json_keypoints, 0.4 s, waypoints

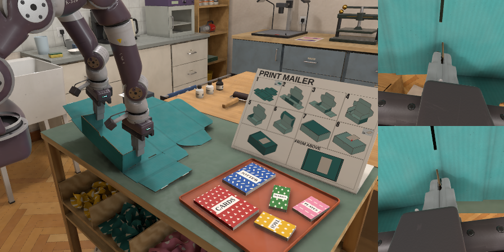R 438 -132 60, 5 17 -98, 6 -98 -16, 5. L 436 92 121, 3 26 -96, -8 -96 -27, 3. Base. Camera -44 -846 524, 64 65 -41, 70 -71 -2
{"right": {"points": [431.9, -152.1, 178.5, 437.2, -120.0, 62.3, 438.8, -144.2, 58.3]}, "left": {"points": [431.4, 59.9, 236.7, 434.6, 80.6, 118.0, 436.5, 102.5, 124.1]}, "base": [0.0, 0.0, 0.000]}

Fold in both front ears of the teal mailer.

{"right": {"points": [429.5, -206.0, 159.9, 435.0, -141.4, 58.5, 436.2, -159.1, 49.2]}, "left": {"points": [430.6, -3.3, 273.5, 435.8, 45.1, 163.4, 437.1, 62.7, 172.9]}, "base": [0.1, 0.0, 0.000]}
